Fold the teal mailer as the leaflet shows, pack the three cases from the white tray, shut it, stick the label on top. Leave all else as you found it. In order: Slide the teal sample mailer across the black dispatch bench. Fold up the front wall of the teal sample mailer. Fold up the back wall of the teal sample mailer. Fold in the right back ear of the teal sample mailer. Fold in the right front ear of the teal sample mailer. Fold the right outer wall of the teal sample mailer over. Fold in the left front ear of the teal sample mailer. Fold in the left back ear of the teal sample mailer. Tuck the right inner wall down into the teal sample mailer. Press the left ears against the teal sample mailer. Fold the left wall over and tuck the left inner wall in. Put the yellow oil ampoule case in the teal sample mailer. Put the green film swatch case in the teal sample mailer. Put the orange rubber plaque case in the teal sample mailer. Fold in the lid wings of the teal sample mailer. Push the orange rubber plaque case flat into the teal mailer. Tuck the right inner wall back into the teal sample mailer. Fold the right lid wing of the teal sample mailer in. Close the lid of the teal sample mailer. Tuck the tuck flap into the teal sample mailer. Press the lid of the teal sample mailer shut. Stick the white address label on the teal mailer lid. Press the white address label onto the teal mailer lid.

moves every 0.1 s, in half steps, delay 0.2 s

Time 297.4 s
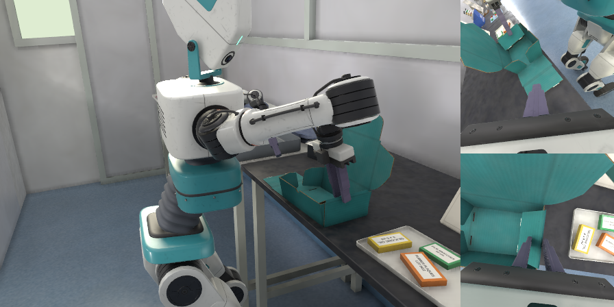C520 R570630508522597506537497407030e551543432 L536628600526569433406534499000e446569664

hold
R496506501498498501522 L510496475488494507517
R494506507499498503500 L521492447476486511534
R492506507500496504500 L525492440473484512500
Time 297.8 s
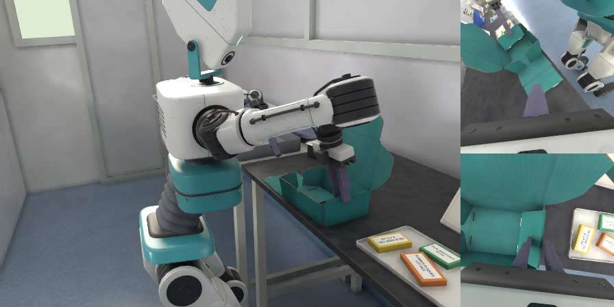C520 R570631508523597506537497407030e551543432 L536628600526569433406534499000e446569664

R490506508501496504500 L523490440471484513540
R494502507501498502500 L523490440471484513529
L525490440472484510528
L525490442472484510500
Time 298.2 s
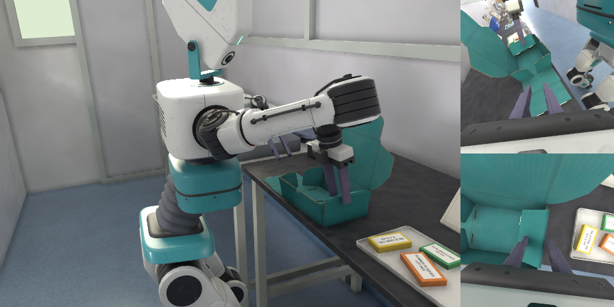C520 R569631509521598506539498408051e551544433 L540626590527560424404525485032e452571665

L524488442470484511516
L524488442470484511500
L525492440471486508505e538518494
L530500431470492500500e547540489
